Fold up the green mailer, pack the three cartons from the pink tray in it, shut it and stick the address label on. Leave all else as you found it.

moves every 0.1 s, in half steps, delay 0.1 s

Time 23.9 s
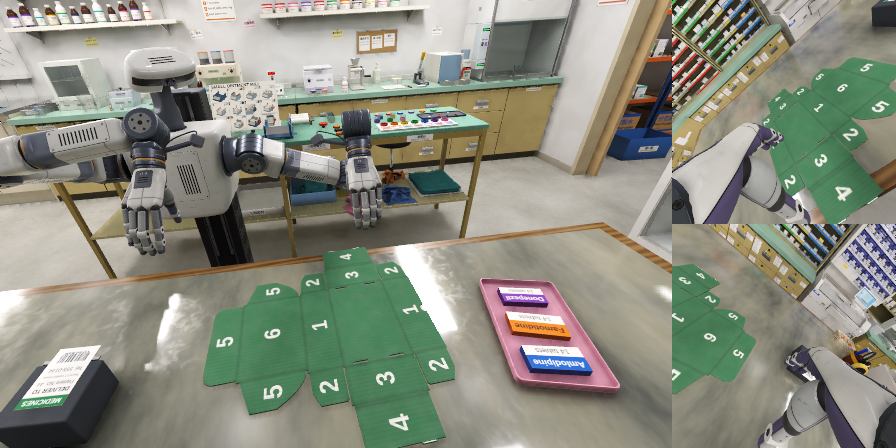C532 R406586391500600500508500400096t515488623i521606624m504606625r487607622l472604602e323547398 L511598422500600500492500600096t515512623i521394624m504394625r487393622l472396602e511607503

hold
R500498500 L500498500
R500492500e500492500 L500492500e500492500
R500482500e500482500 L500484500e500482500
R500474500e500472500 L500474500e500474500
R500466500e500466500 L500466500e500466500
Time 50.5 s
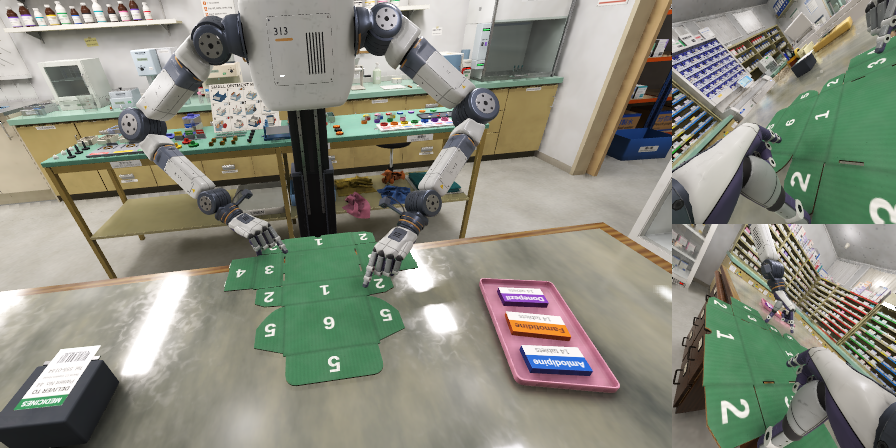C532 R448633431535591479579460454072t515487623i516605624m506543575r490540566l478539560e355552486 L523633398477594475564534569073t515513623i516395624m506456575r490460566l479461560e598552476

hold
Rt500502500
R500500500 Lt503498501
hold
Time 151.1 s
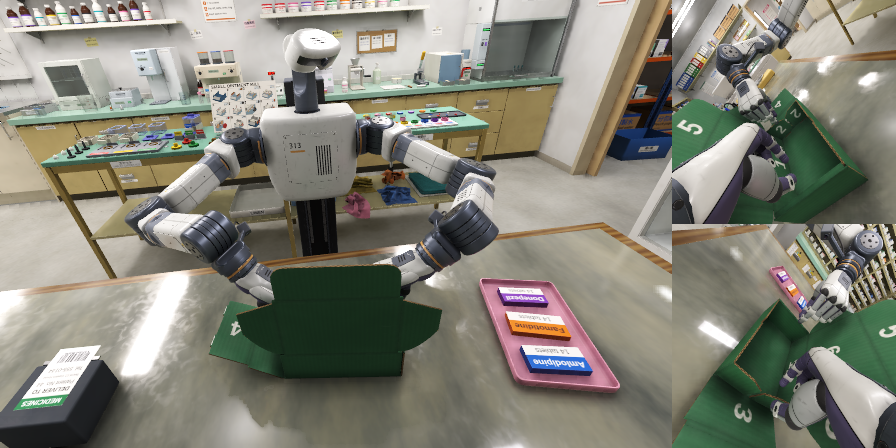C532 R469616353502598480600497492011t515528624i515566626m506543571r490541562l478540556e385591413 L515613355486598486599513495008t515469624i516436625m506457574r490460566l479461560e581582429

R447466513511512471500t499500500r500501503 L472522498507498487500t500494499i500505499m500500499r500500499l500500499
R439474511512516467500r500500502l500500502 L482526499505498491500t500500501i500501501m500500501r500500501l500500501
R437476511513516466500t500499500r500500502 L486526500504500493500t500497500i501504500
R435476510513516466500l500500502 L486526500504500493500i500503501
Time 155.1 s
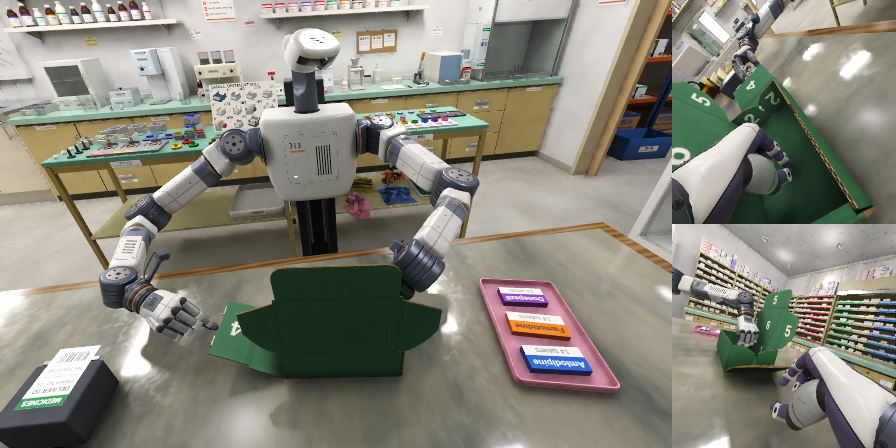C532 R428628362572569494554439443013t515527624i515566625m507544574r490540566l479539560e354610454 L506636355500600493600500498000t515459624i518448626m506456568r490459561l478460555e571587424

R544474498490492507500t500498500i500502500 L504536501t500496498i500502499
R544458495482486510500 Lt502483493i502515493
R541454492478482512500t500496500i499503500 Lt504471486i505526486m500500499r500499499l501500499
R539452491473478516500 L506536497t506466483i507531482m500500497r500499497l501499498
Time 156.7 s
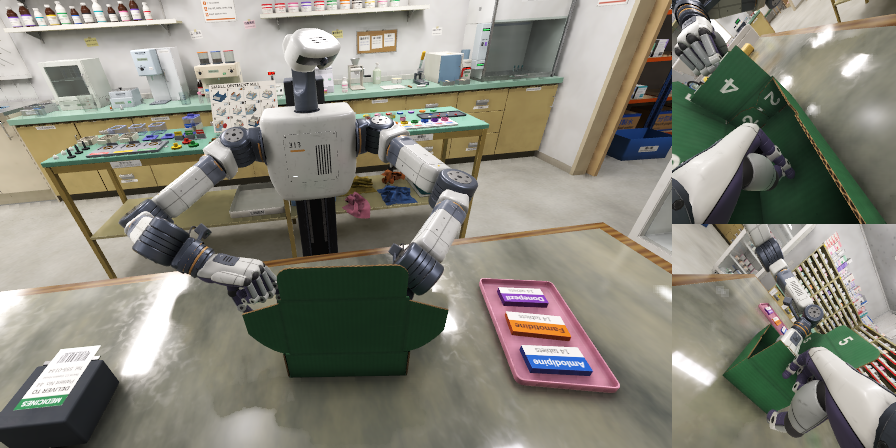C532 R463611358527593476596474505033t515515624i515581625m507544574r490540566l479539560e375598421 L506637355500600492600500498000t508447620i519462621m506455565r490458558l478459553e571589424

R568526493499508535500t500501500 Lm500501507r500501505l501501505
R555548495501508531500t501510499i501493500r500500499l500500499 Li498488504m500501507r500501505l500501504
R540562496501508531500t501519497i501485498m500500497r500500497l500500497
R524562495502508532500t502528493i502475494l501500497e539486477
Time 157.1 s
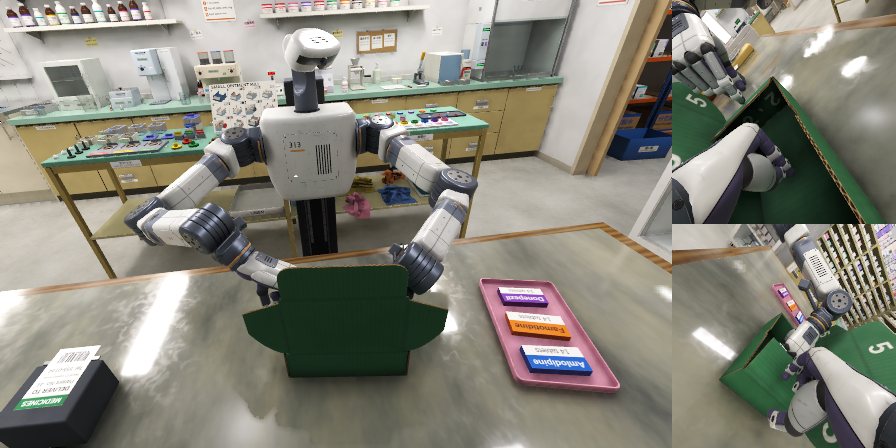C532 R473618358504597475600495500021t515523624i516574625m507544573r490540565l479539559e385594414 L506637355499600492600500498000t508449620i519461621m506457572r490460564l478461558e571589424

R513552495502510535500t502525493i503474493m500500497r500500497l501501497
R504536496501508528500t500489503i499507502m500500502r500500502l500500502 Lm500500502r500500502l501500501
R503532497502506521500t500485503i499513503r500500502l500500502
Rt500483503i498517503
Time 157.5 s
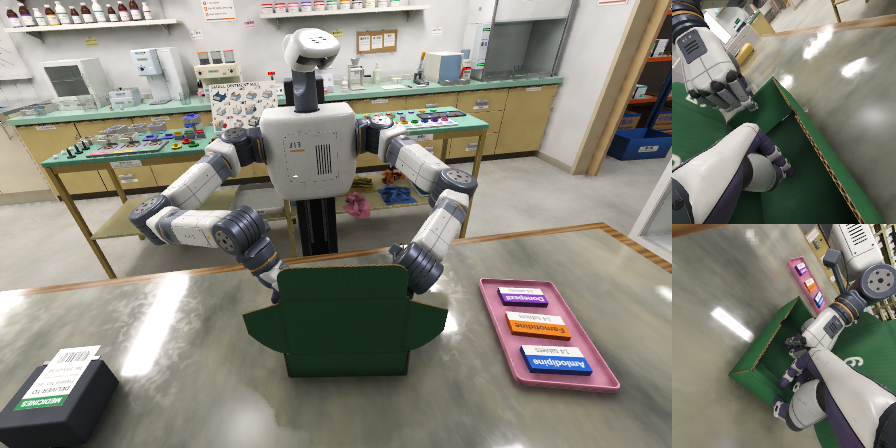C532 R474625358484596476599515494016t515525624i515569625m507544573r490540565l479539558e391591410 L506637356499600492600500498000t508449620i519461621m506457573r490460566l479461559e571589424

R498510496502500504500t500493501i499510501m499500502r500500501l500500501
Rt500500501
Rt500503500
Ri500499500
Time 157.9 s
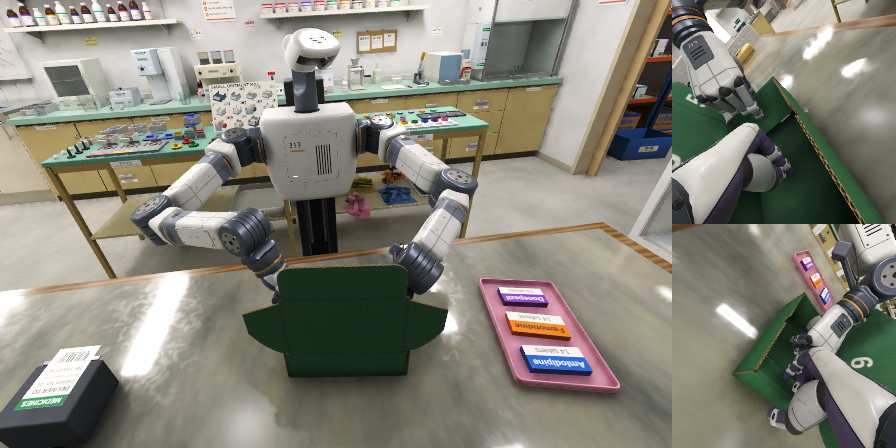C532 R474625358483595476598516494028t515519625i514579626m506544574r490540566l478539559e391590410 L506637356499600492600500498000t508449620i519461621m506457574r490460566l479461559e571589424

Ri500498500
R500506494t500501499i500501500
R500506494501500499500t500507498i501493499m500500499
R500506494501500496500t500508499i501491499m500500498r500501498l501501499
R501506496501498490500m500500497l501501498
R501508496501496484500t500504500r500501498
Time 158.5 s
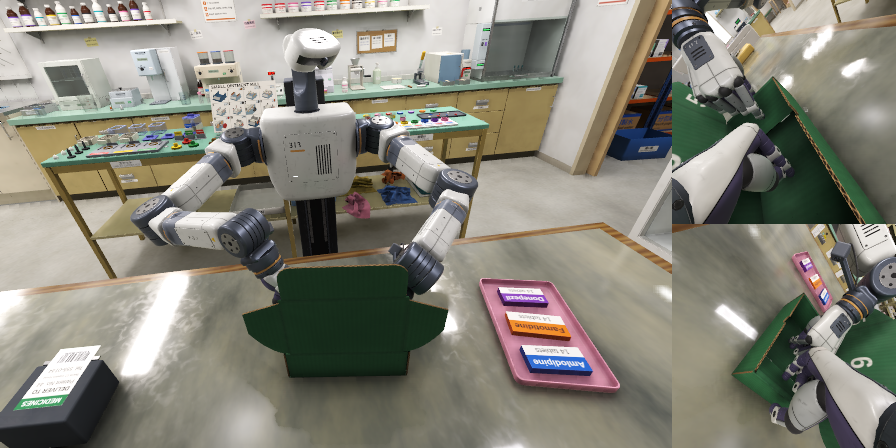C532 R474625358484596476599515495020t515525623i515577625m506544574r490540565l479539559e391591410 L506637355499600492600500498000t508449620i519461621m506457574r490460566l479461559e571589424

R498508496501494479500t500503499i501493499m500500498r500500498l500500498
R496506496499494475500t500504499i501493499
R493506496501492470500
R491508495501492467500t501504499
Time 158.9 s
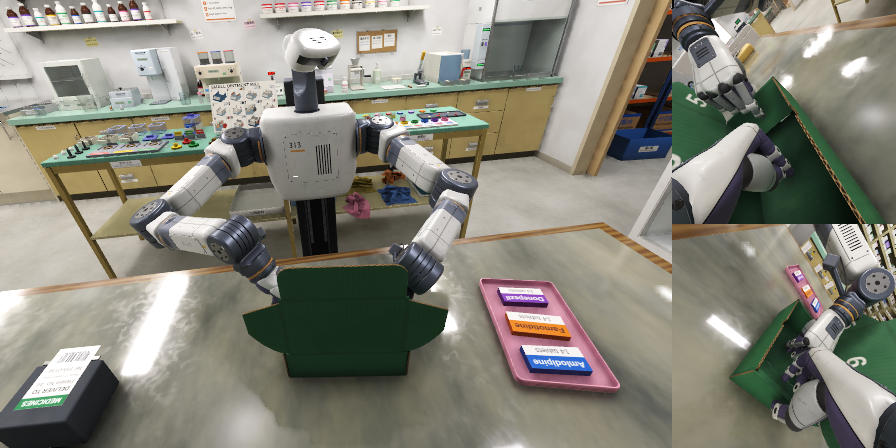C532 R475626358498597475600502498015t515528623i515573625m506544571r490541563l479540557e387595413 L506637355499600492600500498000t508449620i519461621m506457574r490460566l479461559e571589424

R490508493501492467500t501505499i501494499
R489506495501492470500t501505499i501493499m500500499
R489504495499494475500t501505500i501492499
R490504493501494479500r500501499l500500499
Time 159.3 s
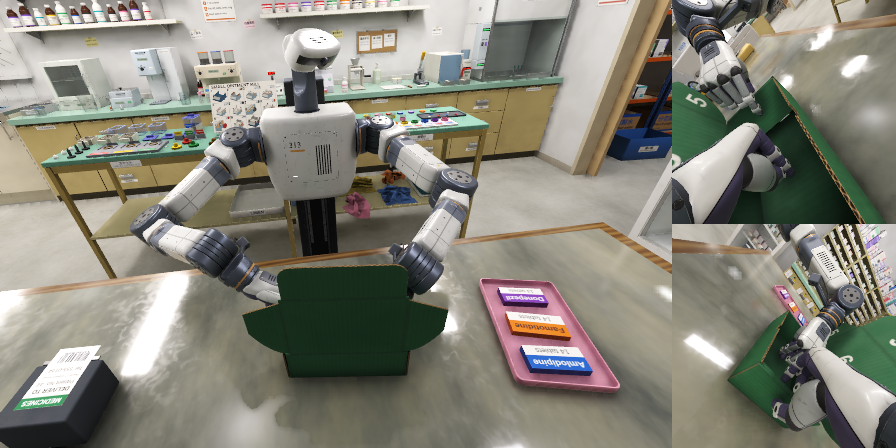C532 R473626358522594476598479504012t515531623i516571625m506543570r490540562l479540556e381603419 L506637355499600492600500498000t508449620i519461621m506457574r490460566l479461559e571589424

R493506493501496482500t500504500i500491499
R494506494501496487500t500505499i500490498
R496508496500498492500
Rt501505499i502488498m500500499
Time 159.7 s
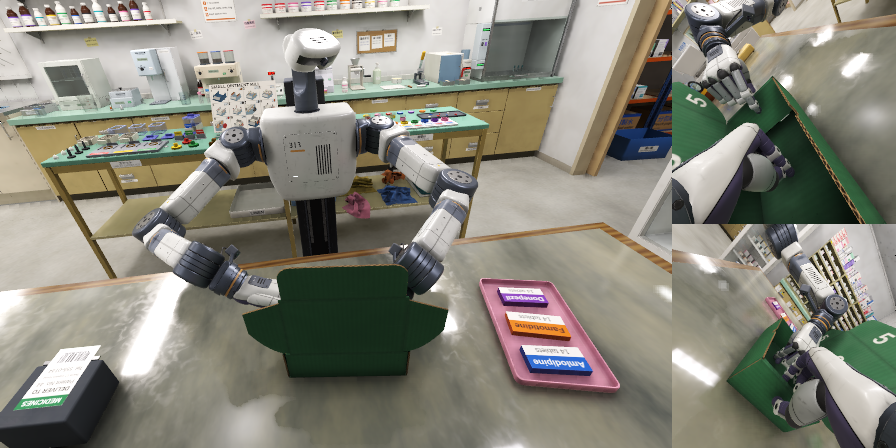C532 R472626358533591476594468507008t515534623i515571625m506543569r490541562l478540556e379606422 L506637356499600492600500498000t508449620i519461621m506457574r490460566l479461559e571589424

R498508493501500499500t501506498i502487497
R500508494t501506498i502486497r500500499
Rt501508498i502485496
Rt501508498i502485496l501501499
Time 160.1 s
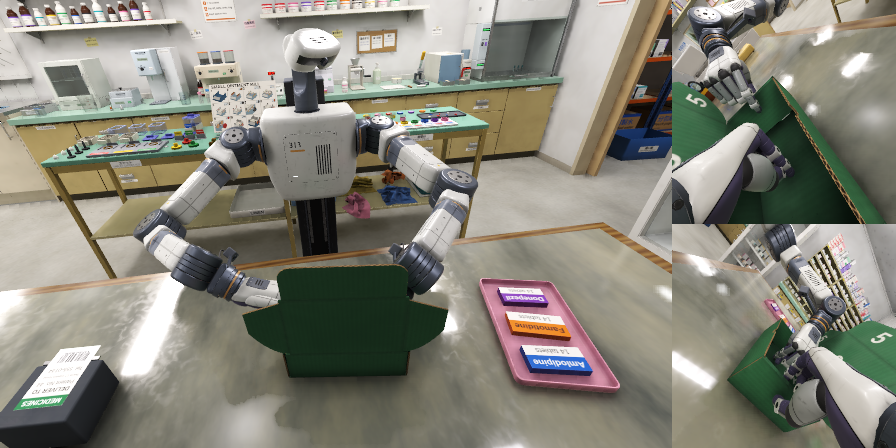C532 R472626358534591476594467507006t516535622i515569625m506543568r490541561l478540556e379607422 L506637355499600492600500498000t508449620i519461621m506457574r490460566l479461559e571589424

Rt501509498i502485496m500501499
Rt501511497i501484496r500500499
Rt502512496i502484495l500500499
Rt502513496i502484495m500500499
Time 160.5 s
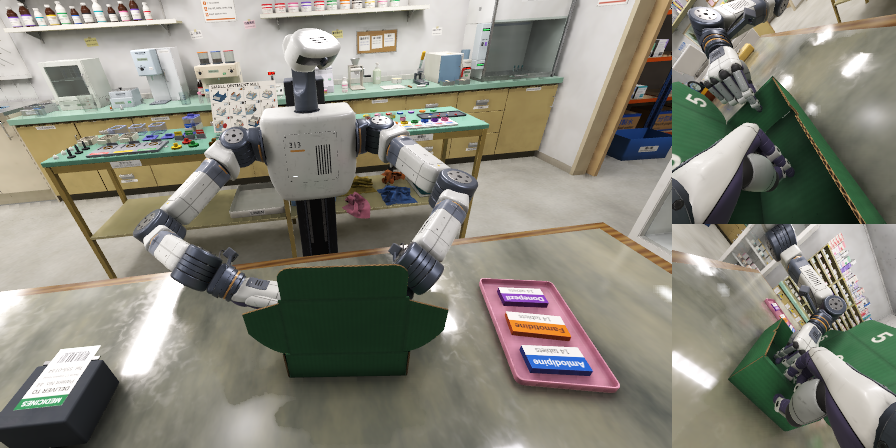C532 R472627358534591476594467507002t515537622i516564625m506544567r490541560l479541555e379607422 L506637355499600492600500498000t508449620i519461621m506457574r490460566l479461559e571589424

Rt502515495i502483494r500500499
Rt502516495i502482494
Rt503517494i503481493m500500499r500501499l500500499
hold
Rt503518493i504479492r499501499l500501499
Rt503519492i504478491m500501499
Rt503520491i503477490r500500499
Rt503521491i503476490r500500499l500500499
Rt503522490i504475489m500500499
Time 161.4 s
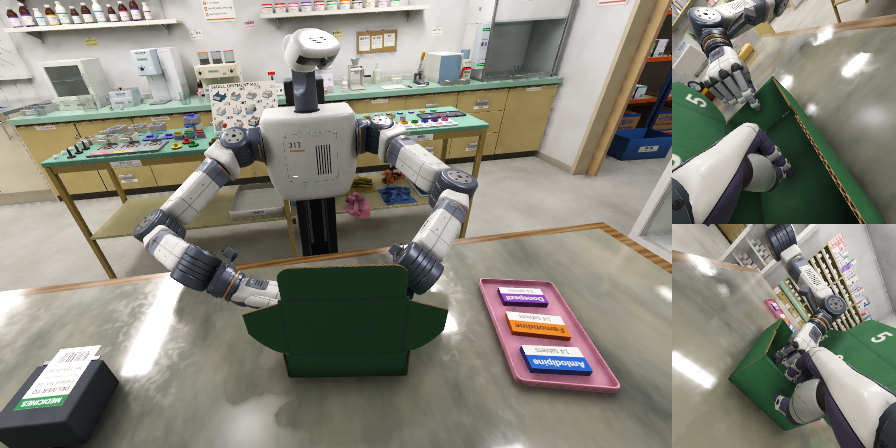C532 R472627358534591476594467507001t515538622i515563624m506545565r490542558l478541553e379607422 L506637355499600492600500498000t508449620i519461621m506457574r490460566l479461559e571589424

hold
Rt504524489i505473488m500500499r500501499
hold
Rt504525488i505472487m500500499r500501499l500501499
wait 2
R504504496
R507502496t503522490i504474489r500500499
R510500496t503519492i503477491m500500499
R513498495t502514495i502484494
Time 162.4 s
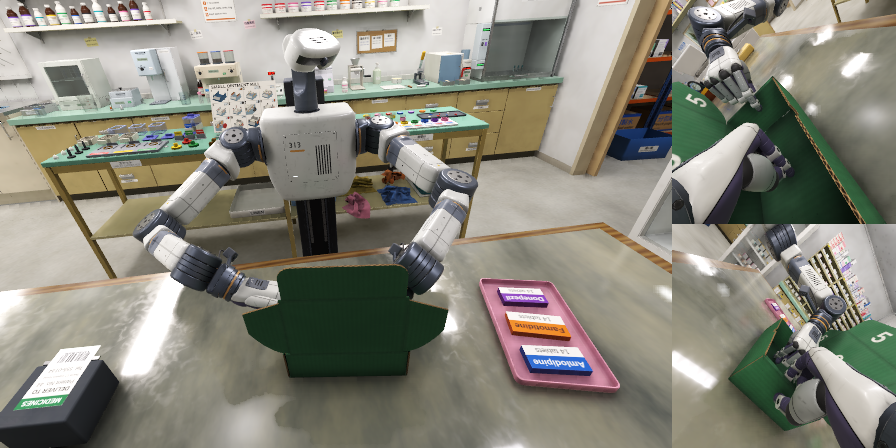C532 R472626358534591476594467507001t516538622i517563625m506545563r490543556l478542551e379606422 L506637355500600492600500498000t508449620i519461621m506457574r490460566l479461559e571589424

R513498495500500500500t500506498i500495498m500501500
R515496495500500503500t500501499i501502500m500500501r500500501
R515496495502502510500t500500499i500505500
R517498497500504517500t499503499i499503501
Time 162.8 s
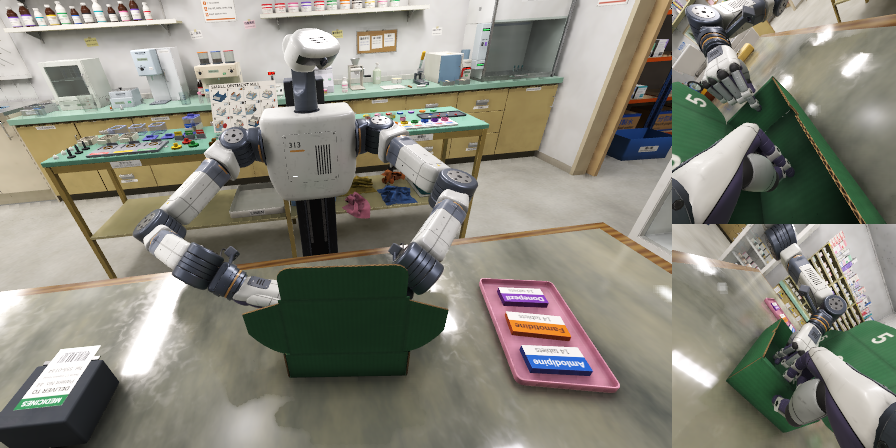C532 R473626358532592476595468507005t516534623i516562624m506545563r490543556l478542551e380606421 L506637355500600492600500498000t508449620i519461621m506457574r490460566l479461559e571589424

R517500497501506528500t499503499i499504501e516464474
R517502497499508535500t499496499i500506500m500499502r500499502l500499501e522454468
R517504494501510540500t499494499i500508500m500499506l501498503
R515504495501510540500t499493500i500509500r500497504l501497504
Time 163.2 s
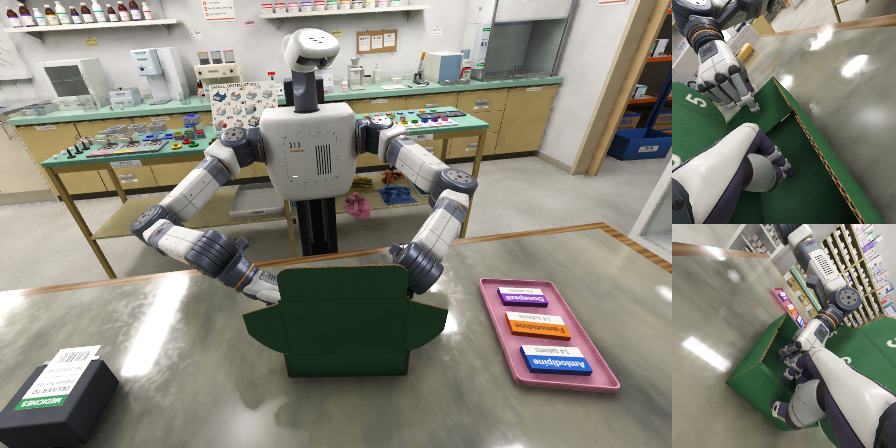C532 R475626358513596475599487502016t516526624i516570625m506544565r490543558l478541552e385598415 L506637355500600492600500498000t508449620i519461621m506457574r490460566l479461559e571589424

R513506495501510540500t499494500i500508500m500500506r500498504l500499504
R510508496501510540500t499495500m500500505r500498504l500499503
R508510494501510534500t500505500i500496500m500500504r500500505l501500504
R504512496499508527500t501510500i500490500m500500501r500500502l501500502
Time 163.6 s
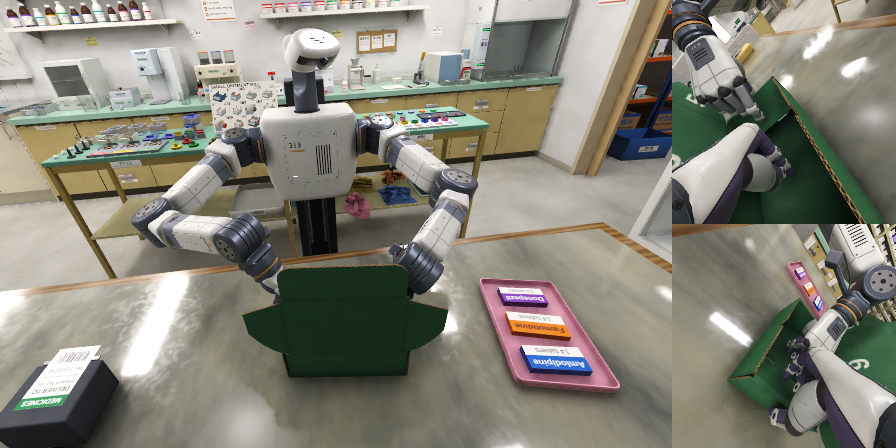C532 R476626358485596476599514495027t515519624i516579625m506543572r490540562l478539556e393591409 L506637355499600492600500498000t508449620i519461621m506457574r490460566l479461559e571589424

R499518499499504516500t501510499m500500499r500501500
R496522499t501509499i501492499m500500498l500500499
R496522499501500501500t501510498i501492499m500500498r500501498l500500498
R497520497t501510498i501492498m500500498
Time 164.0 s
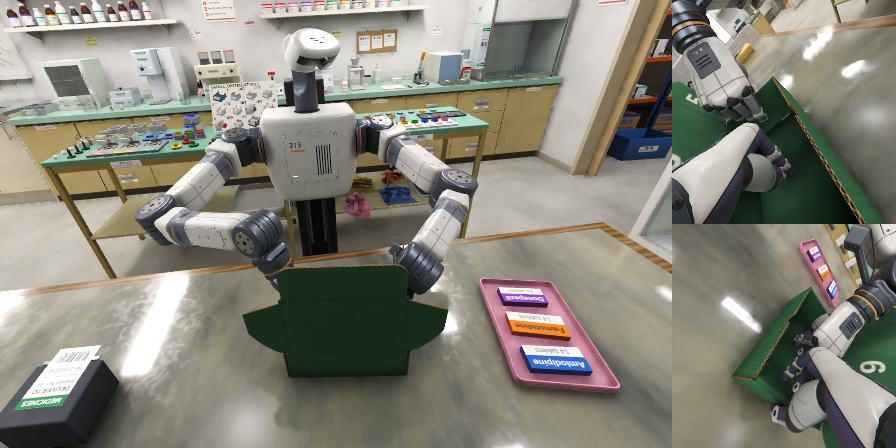C532 R475629358476594476597523492016t515526624i516571625m506543571r490541563l479539557e394590409 L506637355499600492600500498000t508449620i519461621m506457574r490460566l479461559e571589424

R498518496t501510498i501492499m500500498r500500498
R500516494t501511498i501492499m500500498l500501499
R500512494t501512497r500500498
R500512494t502514496i501491498m500500499l501501499
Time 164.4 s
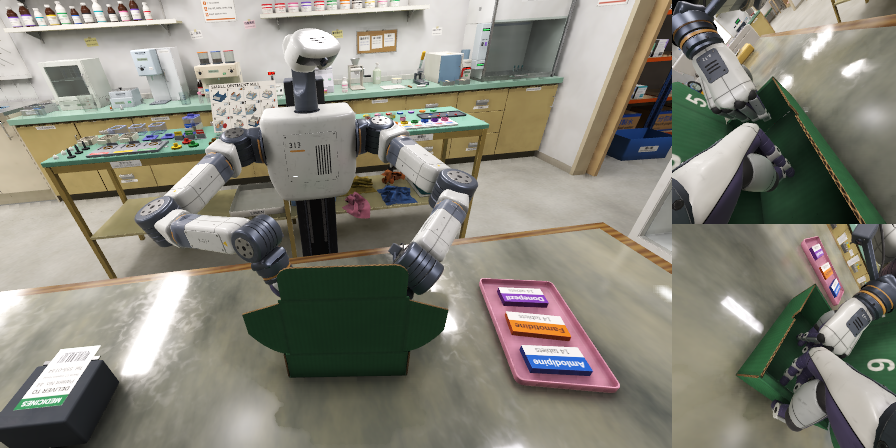C532 R475630358476594476597523492010t515529623i516565624m506543569r490541561l478540555e394591409 L506637356499600492600500498000t508449620i519461621m506457574r490460566l479461559e571589424

Rt502516496i501490498m500501499
R498514493t502517496i501489497l500500499
Rt502518495i501488497m500500499r500501499l500500499
R497514492t502519494i502487496m500500499
R496514493t502519494i502486496r500501499
R494514492t502520493i502485495m500500499r499500499l500500499
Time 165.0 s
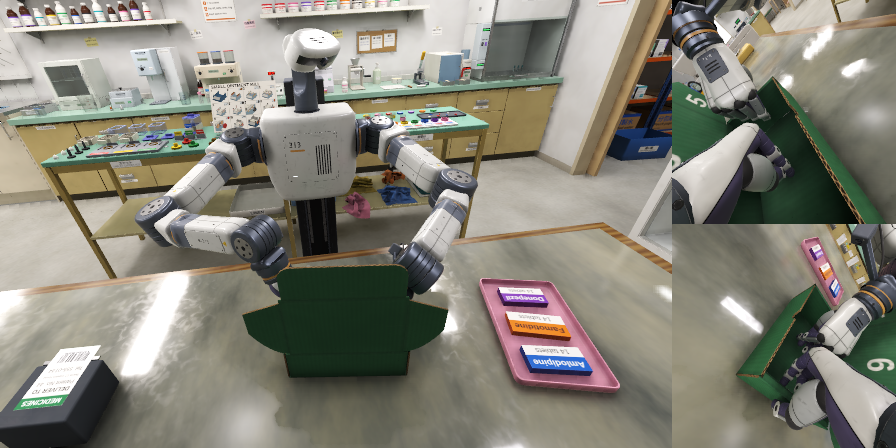C532 R475630358476594476597523492009t515530624i516565624m506544567r490542560l479540554e394591409 L506637356499600492600500498000t508449620i519461621m506457574r490460566l479461559e571589424

Rt502521493i502484495m500500498
R496514493t502522492i502483494r500500499
Ri503482494r500501499l500501499
R494514492t503523491i504481493r500501498
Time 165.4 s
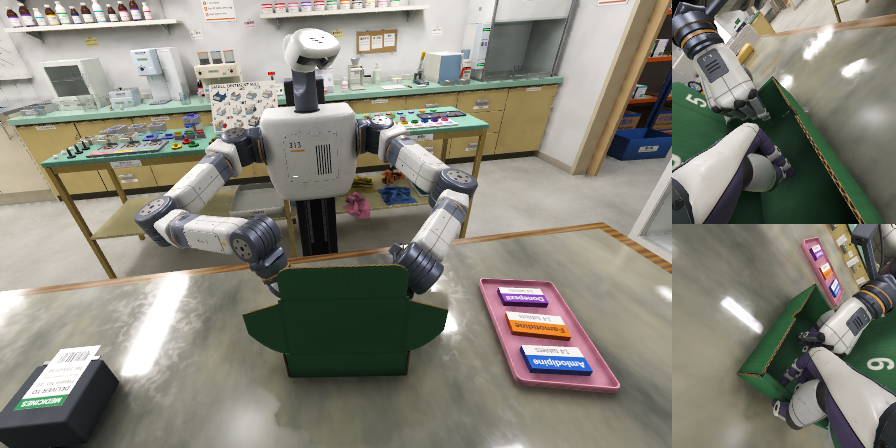C532 R474630358476594476597523493008t515531623i515565624m506544565r490542559l478540553e393591409 L506637356499600492600500498000t508449620i519461621m506457574r490460566l479461559e571589424

Rt503524491i504480493m500501499
Rt503525490i503478492l501500499
hold
Rt503526489i503476491m500500499
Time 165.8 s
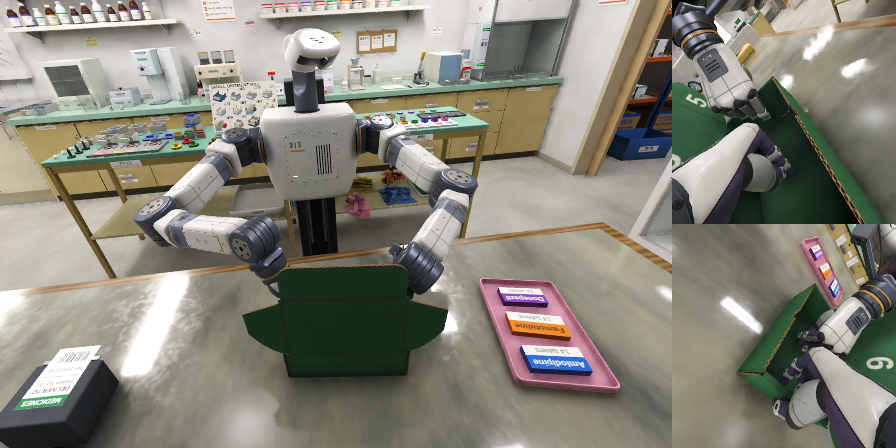C532 R474630358476594476597522493008t515532623i516565624m506545564r490543557l478541552e393591409 L506637356499600492600500498000t508449620i519461621m506457574r490460566l479461559e571589424

hold
Rt503527489i504475491m500500499r500501499l500500499
Rt503528488i504474490
hold
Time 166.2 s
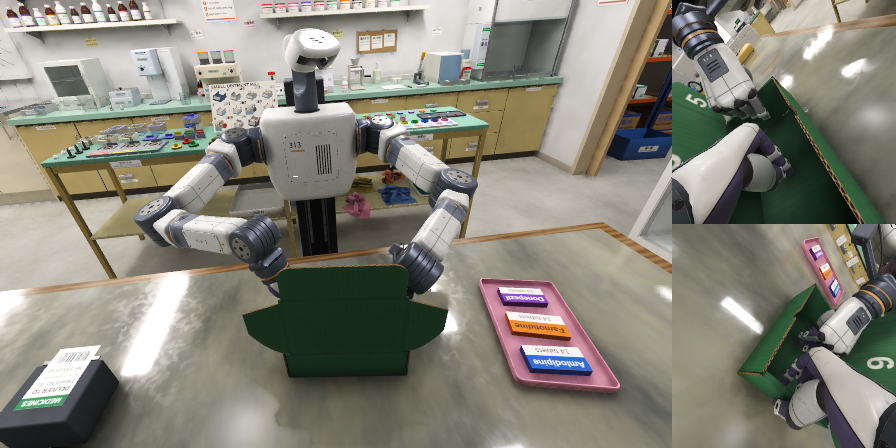C532 R474630358476594476597523493006t515533623i515563624m507545563r490543557l478541551e393591409 L506637356499600492600500498000t508449620i519461621m506457574r490460566l479461559e571589424

Rt503528488i504478491
hold
hold
hold
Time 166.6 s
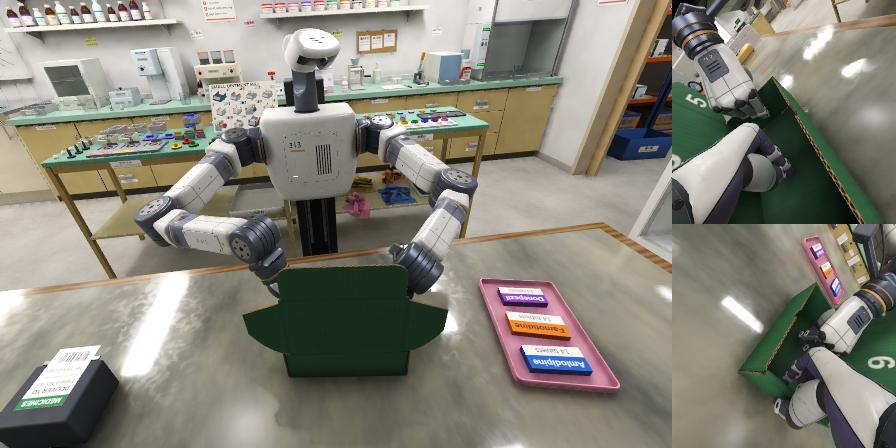C532 R474631358475594476597523492003t515534622i516559623m507546562r490543556l478541551e393591409 L506637356499600492600500498000t508449620i519461621m506457574r490460566l479461559e571589424

hold
hold
hold
hold
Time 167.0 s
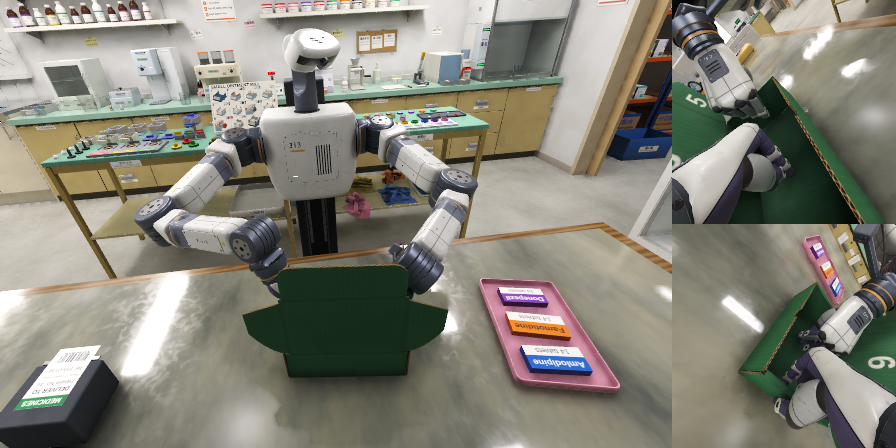C532 R473631358475594476597524492003t515534622i516559623m507546562r490543556l478541551e393591409 L506637356499600492600500498000t508449620i519461621m506457574r490460566l479461559e571589424

hold
hold
hold
hold
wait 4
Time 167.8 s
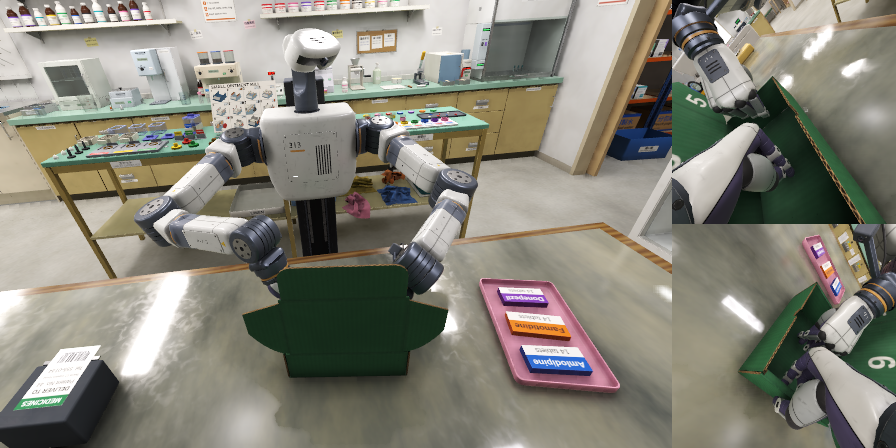C532 R473631358475594476597524492003t515534622i516559623m507546562r490543556l478541551e393591409 L506637356499600492600500498000t508449620i519461621m506457574r490460566l479461559e571589424

R500510494
R500508494
R498502493t503527488i503482492
R498498493
R498494493
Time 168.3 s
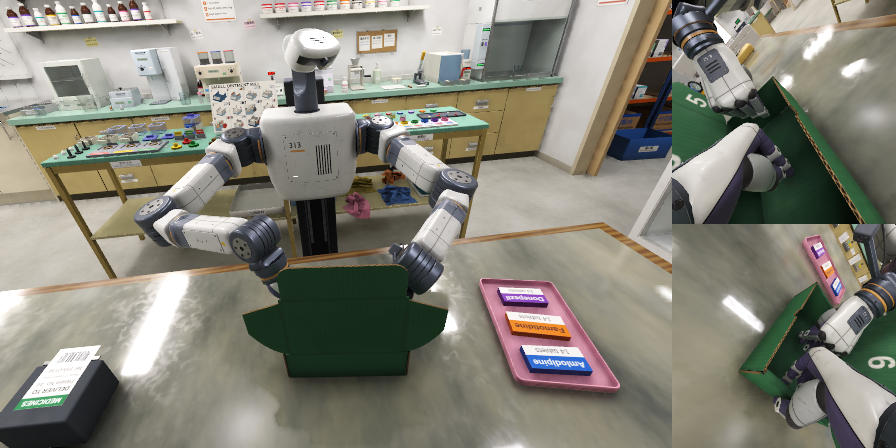C532 R473630358475594476597524492002t515535622i516558623m507546562r490543556l478541551e394591409 L506637355499600492600500498000t508449620i519461621m506457574r490460566l479461559e571589424

R498492493m500499500
hold
R500494494t503530486i504478490 L506530500
hold
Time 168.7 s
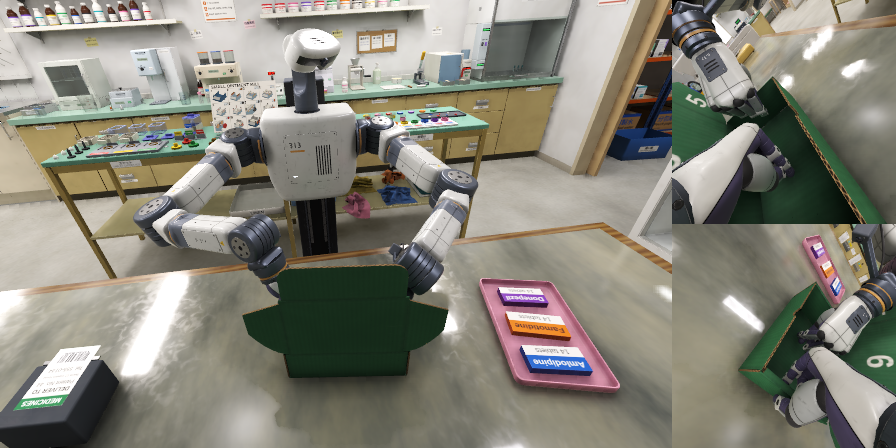C532 R473630358475594476597524493000t516537622i516557623m507546562r490543556l478541551e393591409 L506637355499600492600500498000t508449620i519461621m506457574r490460566l479461559e571589424

hold
hold
R503506497t501526488i502481492
R501516496t500522491i501485494
R500524497t500520492i501488496
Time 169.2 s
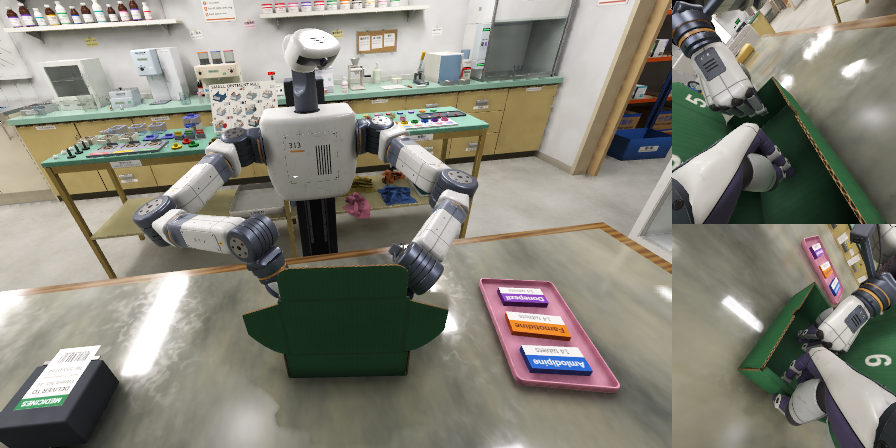C532 R473630357476594476597523492000t517537623i517556623m507546562r490543556l478541551e393591409 L506637355499600492600500498000t508449620i519461621m506457574r490460566l479461559e571589424

R498532496t500519493i502490497
R498536496t499518493i501492497
R498540496t500517493i501493497
R497540494t501516494i501492496
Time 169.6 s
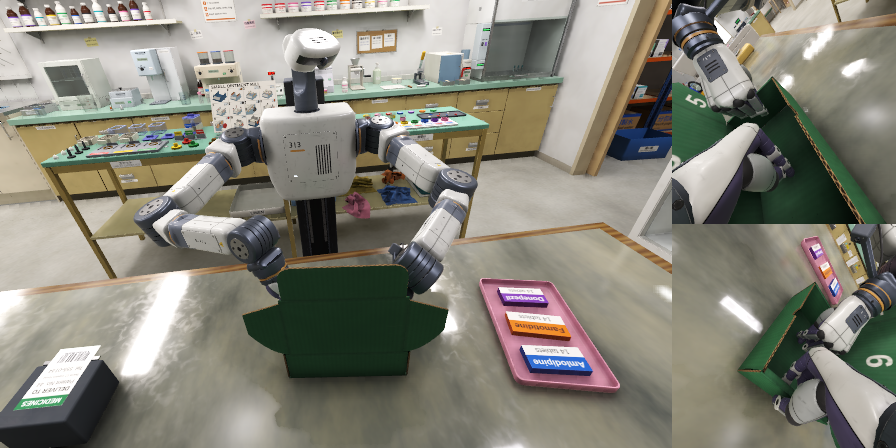C532 R473630357476594475597523492000t516536623i517555623m506546560r490543556l478541551e393592410 L506637355499600492600500498000t508449620i519460621m506457574r490460566l479461559e571589424

Ri501493497
Ri501494498
Rt502517495i501495499
hold
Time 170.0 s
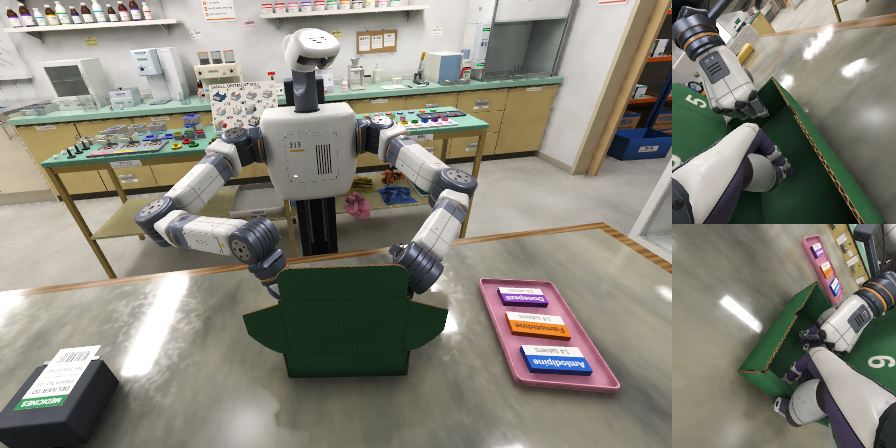C532 R473631357476594475597523492000t515534624i517553622m507546560r490543556l478541551e393592410 L506637356499600492600500498000t508450621i519460621m506457574r490460566l479461559e571589424

Rt502516495
R496536496t501514495i500497499
R496540496t501512496i500499500
R496544496t501511497i500501500
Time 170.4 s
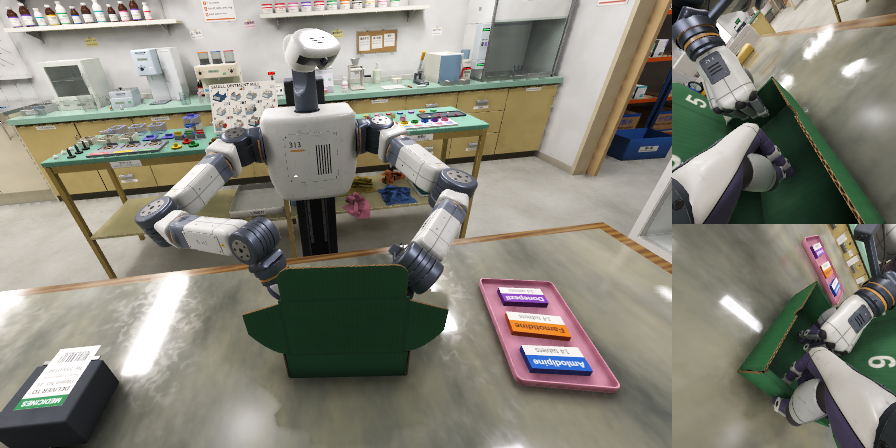C532 R474631357476594475597523492001t515534624i517553622m507546559r490543556l478541551e393592409 L506637356499600492600500498000t508450621i519460621m506457574r490460566l479461559e571589424

R493546496t501511497
R493546496t501511497i500502501
hold
R493528496504500498500t501510498
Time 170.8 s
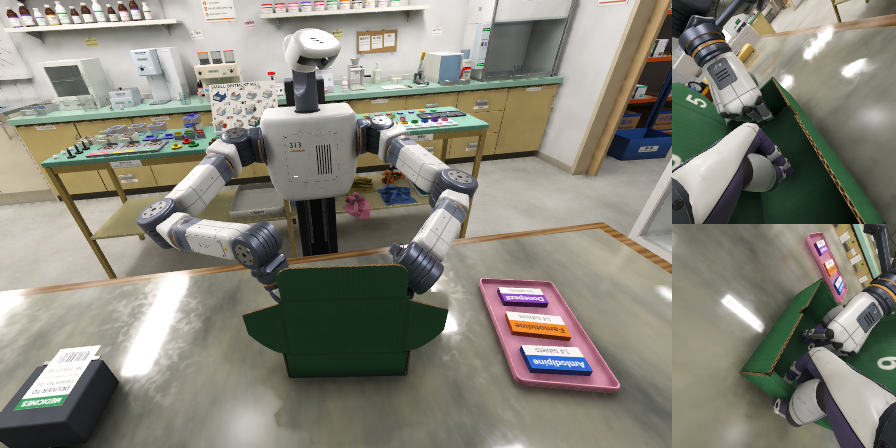C532 R474634357475594475597524492003t515532624i517555622m507546562r490544555l478541551e394593410 L506637356499600492600501498000t508450621i519460621m506457574r490460566l479461559e571589424

Rt501510497
Ri499500500
Rt501510497i499501500
hold
R491528497
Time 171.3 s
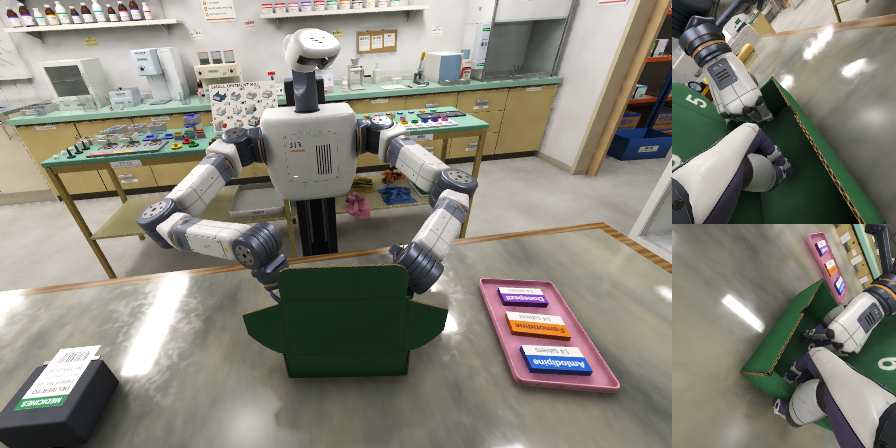C532 R474634357475594475597524493004t515532624i516557623m507545562r490544555l478541550e394593410 L506637356499600492600500498000t508450621i519460621m506457574r490460566l479461559e571589424

hold
hold
hold
hold
hold
hold
hold
hold
hold
hold
hold
Rt501510498
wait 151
R491524497t501509497i500501500 L504528498
R493520496t501511497i500499500e492500503 L504526498t506507504
R493514496t501508498i500501501m500500502r500498503l500499501 L504522498t507509504i498488504
R493508496t501500499i499506501m500498506r500497508l501499505 L504518498t507511504i498486504
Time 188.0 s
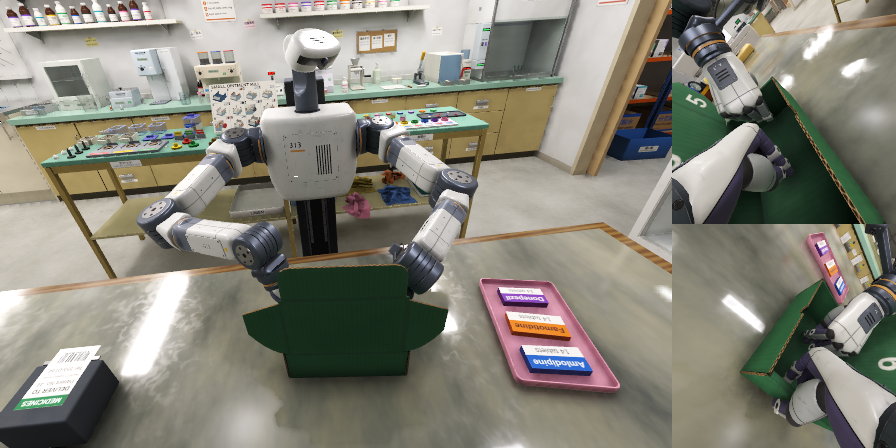C532 R474634357475594475597524493004t514532624i516557623m507546562r490544555l478541551e394592409 L506637356499600492600500498000t508449621i519460622m506457574r490460566l479461559e571589424

R494502497t501495500i499510502m500497509r500497509l501497506 L504514498t506514504i497484504
R496494496t500494500i499509501m500499509r500498507l501499507 L503508500t507513504i497484504
R494478497t500493500i499507501r500499504 L503484500t508520504i496476504
R494458497m500500502r500500504l500501503 L501456499t508512504
